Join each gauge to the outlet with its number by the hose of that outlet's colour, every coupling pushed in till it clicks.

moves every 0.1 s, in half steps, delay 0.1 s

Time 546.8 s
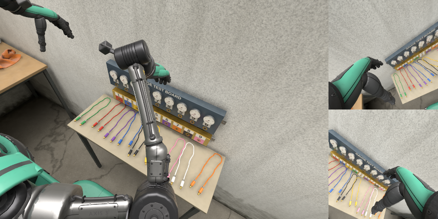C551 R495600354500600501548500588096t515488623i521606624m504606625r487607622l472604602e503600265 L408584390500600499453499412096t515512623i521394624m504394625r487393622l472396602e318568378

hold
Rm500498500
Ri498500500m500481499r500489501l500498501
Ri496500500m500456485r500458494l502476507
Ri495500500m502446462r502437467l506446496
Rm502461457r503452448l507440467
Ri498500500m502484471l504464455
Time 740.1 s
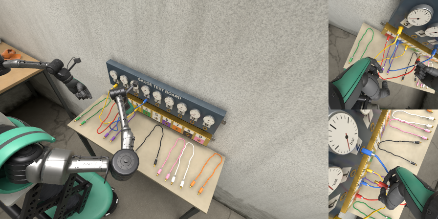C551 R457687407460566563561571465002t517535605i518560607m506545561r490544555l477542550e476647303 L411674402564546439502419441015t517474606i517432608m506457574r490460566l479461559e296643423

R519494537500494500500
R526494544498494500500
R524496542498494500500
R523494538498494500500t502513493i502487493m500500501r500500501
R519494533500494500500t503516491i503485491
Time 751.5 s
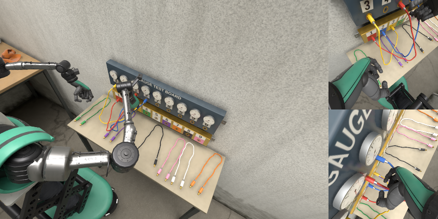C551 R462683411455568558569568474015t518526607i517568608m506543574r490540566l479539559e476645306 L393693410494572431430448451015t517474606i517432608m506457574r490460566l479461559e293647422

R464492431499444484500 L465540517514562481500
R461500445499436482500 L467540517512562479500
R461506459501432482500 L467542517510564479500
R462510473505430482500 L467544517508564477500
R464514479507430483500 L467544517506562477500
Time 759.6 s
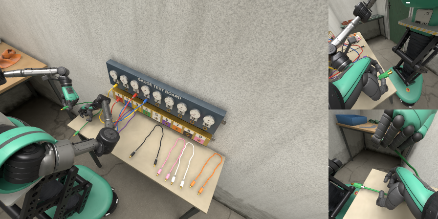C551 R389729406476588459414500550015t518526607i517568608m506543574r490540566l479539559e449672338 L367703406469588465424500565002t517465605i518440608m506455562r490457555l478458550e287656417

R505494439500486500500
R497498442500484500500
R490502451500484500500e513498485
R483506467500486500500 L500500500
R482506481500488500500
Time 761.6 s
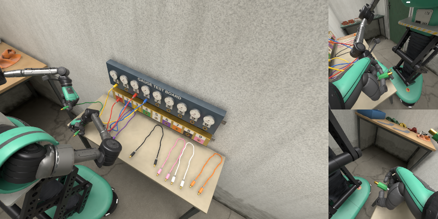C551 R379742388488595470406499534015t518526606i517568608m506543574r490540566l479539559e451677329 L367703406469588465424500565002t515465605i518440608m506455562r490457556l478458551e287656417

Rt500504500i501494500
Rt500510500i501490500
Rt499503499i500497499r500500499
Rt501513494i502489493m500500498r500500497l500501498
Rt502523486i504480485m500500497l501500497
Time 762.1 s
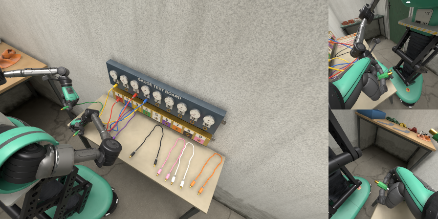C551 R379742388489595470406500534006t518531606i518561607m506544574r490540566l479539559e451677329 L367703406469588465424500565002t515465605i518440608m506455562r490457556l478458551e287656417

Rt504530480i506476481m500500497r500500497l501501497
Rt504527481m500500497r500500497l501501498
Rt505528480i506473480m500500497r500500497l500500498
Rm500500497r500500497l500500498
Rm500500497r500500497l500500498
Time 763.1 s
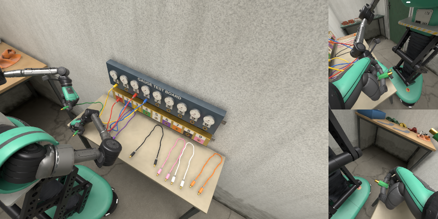C551 R379742388489595470406499534000t518537604i518561606m507544564r490541557l478541552e451677328 L367703406469588465424500565002t515465605i518440608m506455562r490457556l478458551e287656417

R500490500i506474481r499501499
R502482500t504523484i506474482r499502499
R502474500t504522484
R504466502
R506460503
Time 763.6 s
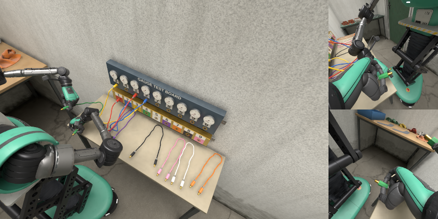C551 R380737388489595470406499534001t518537604i518560606m506545563r490543556l478542551e453675328 L367703406469588465424500565002t515465605i518440608m506455562r490457556l478458551e287656417

R512462505t503522485i506475482e516480505
R515470507 Le498494502
R515484507
hold
hold
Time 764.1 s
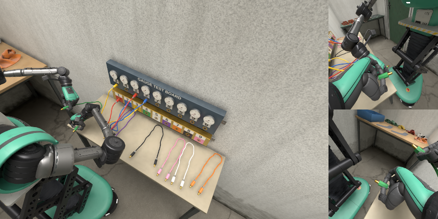C551 R383731389488595470406499534001t518537604i518560606m506545563r490543556l478542551e456672329 L367703406469588465424500565002t515465605i518440608m506455562r490457556l478458551e287655417

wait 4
R500500500t504522486i506476483
hold
hold
Rt503521487 Lt502489495i502511494
Rt503520488i505477484
R506494498500504498500
R515486493500512494500i505478485
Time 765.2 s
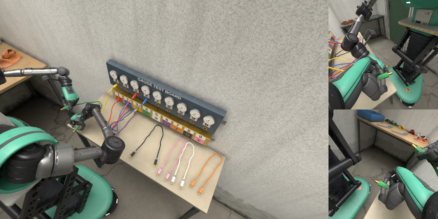C551 R383731389489595470406500535001t518536605i519560606m506545563r490543556l478542551e456672329 L367703406469588465424500565002t515465605i518440608m506455562r490457556l478458551e287655417

R529476488497524490500 L504496498500494500500
R541470483493534487500 L512492495500484502500
R553462480489542483500 L525486492498474504500
R560456477486550481500 L541478487498464506500
R566454474482554479500 L557468481497456506500
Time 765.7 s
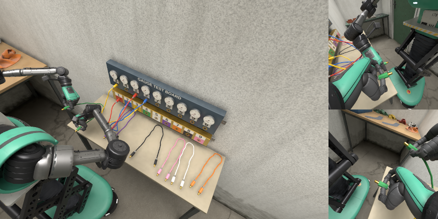C551 R392724385490594467419512558001t517536605i518559606m506545563r490543556l478542551e465665319 L371701405472587460416498555002t515465605i518440608m506455562r490457556l478458551e286655417

R568454474480558482500t504520488 L568460476495448506500t503488494i503512493
R568456476476560482500 L576456474495444506500
R568458478475560484500 L582456471493442509500t503487493i502513492e515484511
R569460480473560488500i505479485 L584454471493440507500t503485492i500515491
R567464480471562490500 L584454471490440505500t504483490i501517489
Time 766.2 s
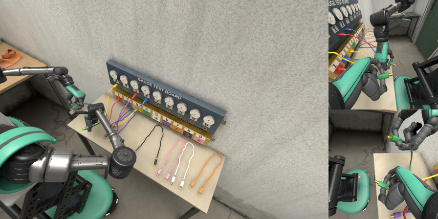C551 R409712378484588456462535585001t518536605i519559606m506545563r490543556l478542551e473655307 L390691398487583446401492511002t515464605i520440608m506455562r490457556l478458551e290652419

R567468482471562492500 L582454469490442503500t505481488i502519487
R565470485469562494500e514466471 L580454469490442503500t506479487i503521486
R565472487470562498500 L574456472490446503500t506478486i503522485
R563478489470564502500 L566462476490452501500
R561484491470564506500 L556468479492458501500t506479487i504520486
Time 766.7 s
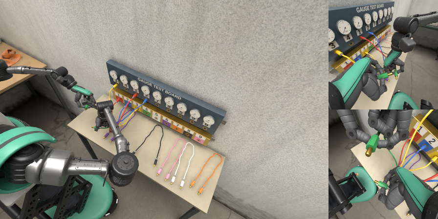C551 R425704373459577450511558581001t518536605i518559606m506545563r490543556l478542551e476648298 L411680390513579439408487464001t514464605i519441607m506455562r490457556l478458551e299649422

R560486493471564508500 L547474482492464501500t505483491i503517490m500499499r499499499l500499499e537488507
R558492495471564512500 L537478485494470498500t504488494i502513493r499499498
R556496499473564516500 L525484490494476498500t504491496i502510495
R554502502475564518500 L513492493496484500500i502511494
R553506506478564520500 L506496498m500501501r500500501
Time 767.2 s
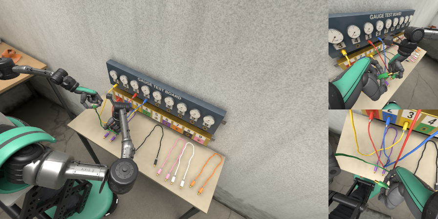C551 R440701373423557470542580544001t518536605i518559606m506545563r490543556l478542551e476645292 L422675386529575441421484441002t516465605i520440608m506454561r489456554l478457550e306648423

R551510510480564524500 L502498500500498500500
R549514512484564525500
R547518516488564527500
R548524518490564527500
R546528524492562529500
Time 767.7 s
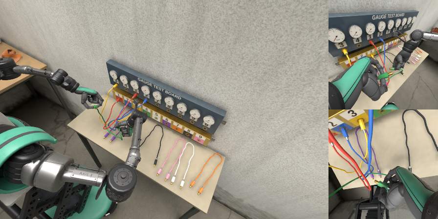C551 R451703377407537509537592512001t518536605i518559606m506545563r490543556l478542551e475646286 L422674386530575441422484440002t516465605i520440608m506455562r490456556l478457550e307648423

R546530528496562528500
R545532534500562528500e497508492
R545536538504560528500
R544536543506554524500
R540536547506546520500t503519489
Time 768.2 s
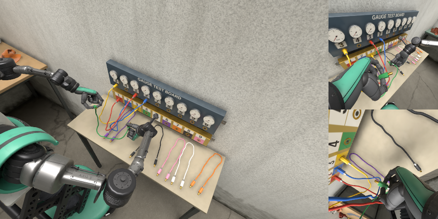C551 R465712389421511560512599497001t518536605i518559606m506545563r490543556l478542551e474650285 L422674386530575441422484440002t516465605i520440608m506455562r490456556l478457550e307648423

R536530549505536516500
R532526550505528512500
R526520544504518506500
R521514538502510504500
R514508527
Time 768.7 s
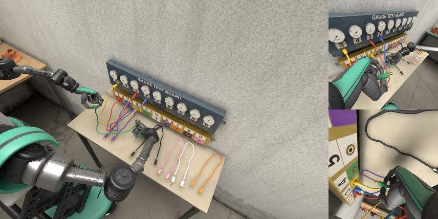C551 R474718401435502576502600499002t518535605i518559606m506545563r490543556l478542551e473657293 L422674386530575441422484440002t516465605i520440608m506455562r490456556l478457550e307648423

R505502514500502500500
hold
R500500498
hold
hold
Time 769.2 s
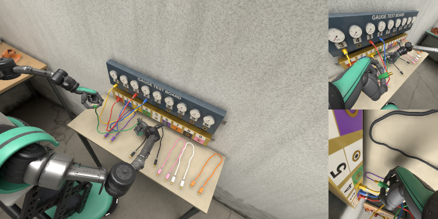C551 R475718403436501577502600499002t518535605i518559606m506545563r490543556l478542551e472658294 L422674386530575441422484440002t516465605i520440608m506455562r490456556l478457550e307648423

hold
hold
R511496517504498498500
R521496532510498495500
R525496540511496493500
R523498536509496493500
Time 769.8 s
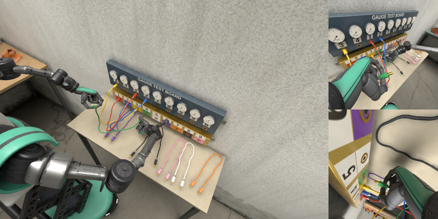C551 R479718408434499575505600505002t518535605i518559606m506545563r490543556l478542551e471661300 L422674386530575441422484440002t516465605i520440608m506455562r490456556l478457550e307648423

R519496531506498496500
R512496523
R507498515
R505498510
R504500506
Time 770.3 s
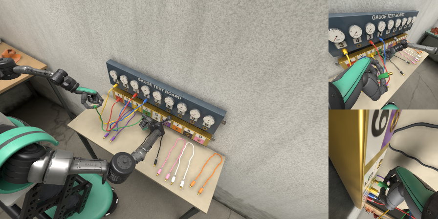C551 R482717413434499575506600507002t518535605i518559606m506545563r490543556l478542551e470662307 L422674386530575441422484440002t516465605i520440608m506455562r490456556l478457550e307648423

R502500506
R502500506 Lt504489495l501501501
R502500506
hold
R502498502
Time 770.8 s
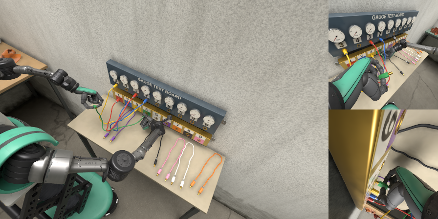C551 R482717414434499575506600507002t517535605i518559606m506545563r490543556l478542551e469663308 L422674386530575441422484440002t517465605i520440608m506455562r490456556l478458551e307648423

hold
hold
R504498506t504523487i506476481
R507498509t505527483i507474477
R509496513t505528482i507473476
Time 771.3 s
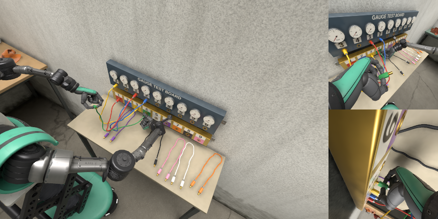C551 R483717414434499575506600507001t517536605i518559606m506545563r490543556l478542551e469663309 L422674386530575441422484440002t517465605i520440608m506455562r490456556l478458551e307648423

R509494515t506529481i507472476
R509494515i508471475
R511494517
R514492521
R516492525t507528478i507470478
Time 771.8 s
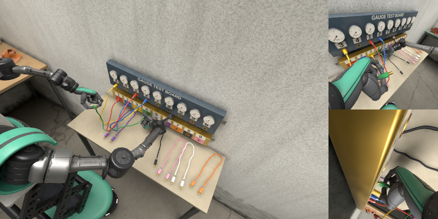C551 R484717415434499575506600506000t514538604i518561606m506545563r490543556l478542551e468663312 L422674385530575441422484440002t517465605i520440608m506455562r490456556l478458551e307648423

R516492527
R518490529
hold
hold
hold
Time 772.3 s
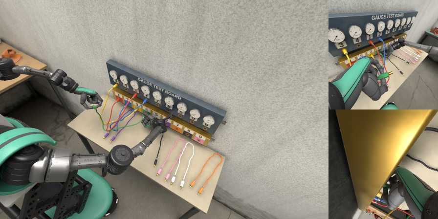C551 R485717417434500575506600506000t511539603i518562606m506545563r490543556l478542551e468663315 L422674385530575441422484440002t517465605i520440608m506455562r490456556l478458551e307648423

hold
R507496513500502502500t506515492i504482491e502490504
R502498506496504502500t500499500i500499500e507490493
R498500498494504504500i500501500e507490483 L502502506
R493502493492504505500t500500499
R491502489t501499500i500501500
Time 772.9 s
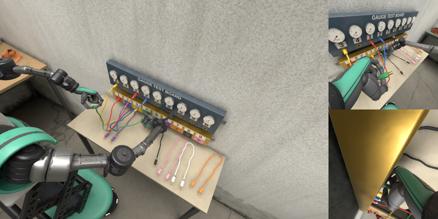C551 R485717417437500577503600502003t510537604i518563607m506545563r490543556l478542551e470661312 L422674386530575441422484440002t517465605i520440608m506455562r490456556l478458551e306648423

R491502489t500498500i500502500
R493502491t502491501i499506500m500499504r500498504l500499503
R495502490t504489502m500499506r500499504
R493500489t505491502i499502500m500500506r500498507l501498506
R491498483t504497501m500500506l500499503
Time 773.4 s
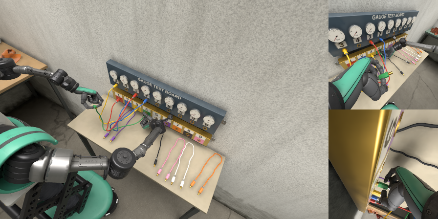C551 R483717414437501578502600500015t514526605i517569607m506544568r490542559l478541554e470661309 L422674386530575441422484440002t517465605i520440608m506455562r490456556l478458551e306648423

R488498481t502501501m500500505r500501503l500500503
R488498481r500500502l500500502
Rt500501500i500500501m500500502r500500502
R498498494l501500501
Rr500499501l501500501
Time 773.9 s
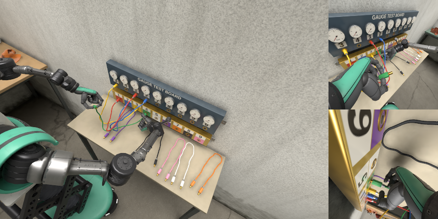C551 R481717411437501578502600500015t517526607i517569608m506544574r490541565l478540558e471660304 L422674386530575441422484440002t517465605i520440608m506455562r490456556l478458551e306648423

R500500500
Rt500502500i500497500l500499501
Rt501505500i501495500
Ri501495500
Ri501495500
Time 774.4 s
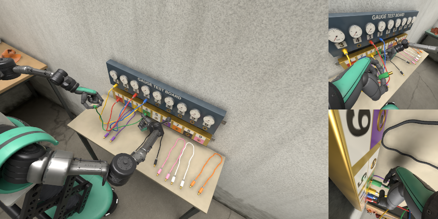C551 R481717411437501578502600500009t518530606i518564608m507544574r490540566l478539559e471660304 L422674386530575441422484440002t517465605i520440608m506455562r490456556l478458551e306648423

Ri500495500
Rt500501500i500495500
Rt500502500i501495500
Rt500503500i501495500
Rt500504500i501494500
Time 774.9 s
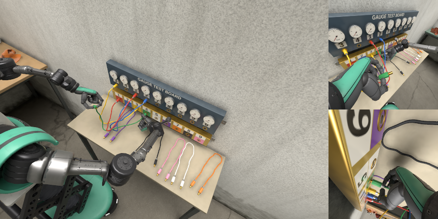C551 R481717411437501578502600500002t518533606i519557608m507544574r490540566l478539559e471660304 L422674386530575441422484440002t517465605i520440608m506455562r490456556l478458551e306648423

Rt500504500i500494499
Rt500505497i501494496
Rt502519488i504482486m500500497r500501498l501501498
Rt504529478i507473475r500500497
Rt505531475i508471472m500500497r500500497l501501497
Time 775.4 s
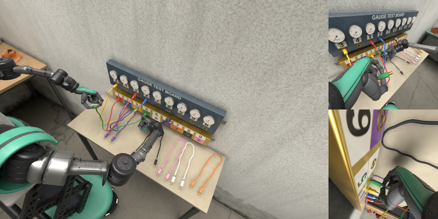C551 R481717411437501578502600500000t518536605i519553607m507544572r490540564l479540558e471660304 L422674386530575441422484440002t517465605i520440608m506455562r490456556l478458551e306648423

Rm500500497r500500497
Rt505530475m500500497r500500497l500500498
Rm500500497r500500497l500500498
Ri508470472m500500497r500500497l500500498
hold
